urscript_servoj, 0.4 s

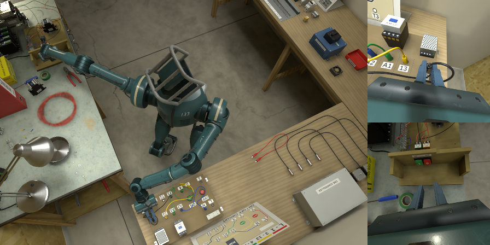R joints -13 127 -98 58 2 41 -147, -36 -871 191, -32 -46 -83, -82 57 0, 26. L joints 99 -8 -123 57 -115 86 -65, 640 65 82, 57 57 -59, 71 -71 -1, 12. Torso joints 319. Base. Camera 665 229 1532, -38 -12 -92, -33 94 1
servoj([-0.2294, 2.2112, -1.7186, 1.0059, 0.0300, 0.7189, -2.5608]) # right
rq_move(195) # right
servoj([1.7303, -0.1387, -2.1532, 0.9991, -1.9985, 1.4975, -1.1395]) # left
rq_move(227) # left
set_torso([0.319])
set_base([0.000, 0.000, 0.0000])

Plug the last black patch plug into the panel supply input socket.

servoj([1.7311, -0.1290, -2.1468, 1.0069, -1.9956, 1.4956, -1.1427]) # left
rq_move(255) # left
set_base([0.000, 0.000, -0.0001])
